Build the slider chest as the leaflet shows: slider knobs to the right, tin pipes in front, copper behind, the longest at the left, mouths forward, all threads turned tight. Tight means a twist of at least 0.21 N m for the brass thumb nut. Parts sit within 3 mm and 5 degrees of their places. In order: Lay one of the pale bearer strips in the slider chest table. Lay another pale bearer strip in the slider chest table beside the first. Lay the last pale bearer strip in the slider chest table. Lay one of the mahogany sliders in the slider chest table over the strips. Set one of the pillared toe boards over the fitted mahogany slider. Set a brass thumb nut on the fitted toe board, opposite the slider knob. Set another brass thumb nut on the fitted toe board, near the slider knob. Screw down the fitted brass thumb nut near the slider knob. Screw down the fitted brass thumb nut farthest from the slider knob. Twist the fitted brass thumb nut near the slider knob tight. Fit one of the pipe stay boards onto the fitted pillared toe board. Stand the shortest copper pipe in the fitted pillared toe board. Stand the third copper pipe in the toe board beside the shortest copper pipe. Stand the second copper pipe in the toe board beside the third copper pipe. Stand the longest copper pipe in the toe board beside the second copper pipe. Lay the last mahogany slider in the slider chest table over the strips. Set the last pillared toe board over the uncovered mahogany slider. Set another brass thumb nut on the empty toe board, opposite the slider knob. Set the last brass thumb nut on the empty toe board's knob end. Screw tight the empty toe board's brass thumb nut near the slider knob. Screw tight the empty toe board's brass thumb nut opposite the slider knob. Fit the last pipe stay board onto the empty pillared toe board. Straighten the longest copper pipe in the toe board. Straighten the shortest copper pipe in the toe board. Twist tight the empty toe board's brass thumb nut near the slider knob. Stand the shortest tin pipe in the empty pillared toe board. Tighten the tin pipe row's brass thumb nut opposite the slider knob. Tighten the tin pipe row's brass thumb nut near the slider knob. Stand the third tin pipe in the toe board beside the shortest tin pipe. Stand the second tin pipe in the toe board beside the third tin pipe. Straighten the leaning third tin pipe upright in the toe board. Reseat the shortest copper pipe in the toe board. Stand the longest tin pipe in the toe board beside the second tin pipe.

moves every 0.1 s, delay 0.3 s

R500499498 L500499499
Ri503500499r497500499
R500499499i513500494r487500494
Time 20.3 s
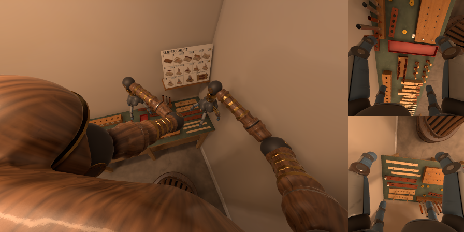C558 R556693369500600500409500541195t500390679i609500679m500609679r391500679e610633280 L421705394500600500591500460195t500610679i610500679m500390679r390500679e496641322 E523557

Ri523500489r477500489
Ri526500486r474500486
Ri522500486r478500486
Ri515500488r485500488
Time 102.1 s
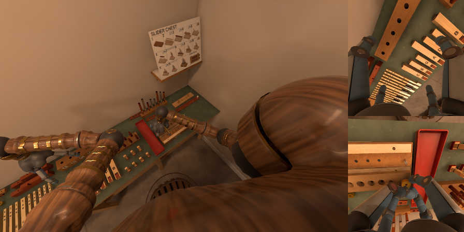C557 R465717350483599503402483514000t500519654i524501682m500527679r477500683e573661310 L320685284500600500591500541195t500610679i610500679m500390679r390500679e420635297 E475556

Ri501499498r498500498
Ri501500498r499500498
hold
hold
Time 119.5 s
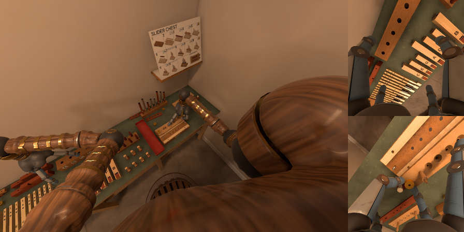C557 R515718386500600500440500580026t500481678i643500660m503526682r356500659e582660307 L320685283500600500591500541195t500610679i610500679m500390679r390500679e420635296 E475556

R484499485t500501500
R477500486t500503499e491502501
R485500486t500506498m501501501e495502498
R502500482t500508497e504506486
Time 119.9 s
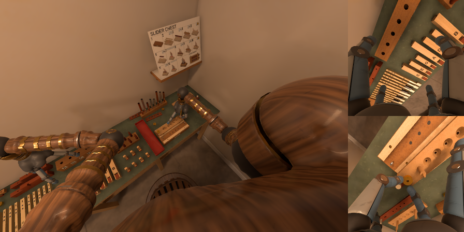C557 R511718388501600500440501580022t500477680i643500660m499519678r355500659e580658310 L319685283500600500591500541195t500610679i610500679m500390679r390500679e420635296 E475556

R513500489
R514499505t500500499
R515499512t500499500
R520499510m495498499
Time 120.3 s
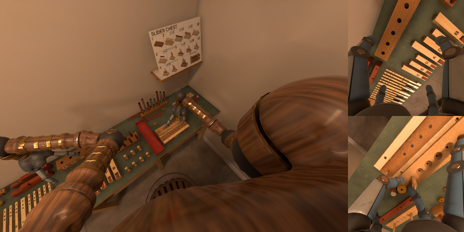C557 R509718382500600500440500580019t500481679i643500660m500520679r355500659e580660307 L320685283500600500591500541195t500610679i610500679m500390679r390500679e421635296 E475556

R514500511t500499501m494495498
R499500517m494491496
R488499509m497493496
R486499492m499499499
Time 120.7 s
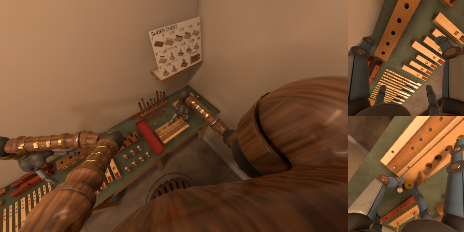C557 R515718386500600500440500580026t500481678i643500660m503527682r355500659e582660307 L320685283500600500591500541195t500610679i610500679m500390679r390500679e420635296 E475556

R484499485m501501500
R478499487t500503498m501502501
R485500487t500506497m501501501e495502498
R502500482t500508496e505505487
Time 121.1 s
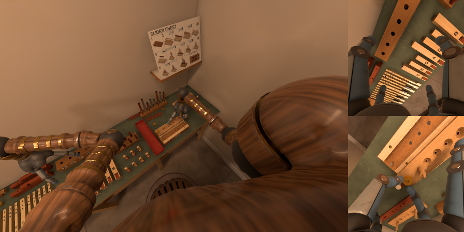C557 R512718389501600500440501580021t500478680i643500660m499518678r355500659e580658310 L319685283500600500591500541195t500610679i610500679m500390679r390500679e420635296 E475556

R513499489t500505498
R514499505t500501500
R515499512t500499501
R520500510t500498501
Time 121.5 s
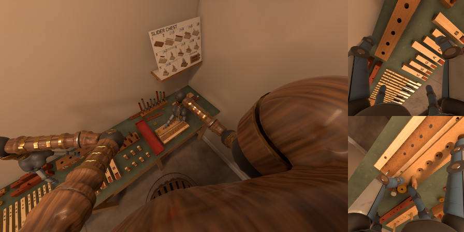C557 R508719383500600500440500580020t500481678i643500660m500520679r355500659e580661307 L320685283500600500591500541195t500610679i610500679m500390679r390500679e421635297 E475556

R514500511m494495498
R499499516m494491496
R487499509m497493497
R486499493m500499500
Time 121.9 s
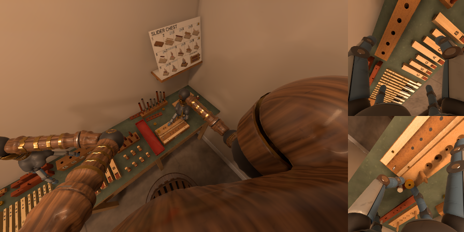C557 R515718386500600500440500580026t500481679i643500660m503527681r355500659e582660307 L320685283500600500591500541195t500610679i610500679m500390679r390500679e420635296 E475556

R484499485
R478500486t500503499
R485500486t500506497e495503498
R502500482t500508496e504505487
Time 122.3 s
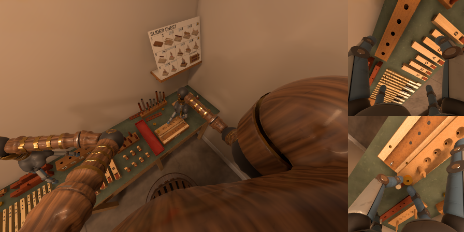C557 R511718388501600500440501580022t500477680i643500660m499519678r355500659e580658310 L319685283500600500591500541195t500610679i610500679m500390679r390500679e420635296 E475556

R513499489t500505498e508503487
R513499505t500500501
R515499513
R521500510t500498501
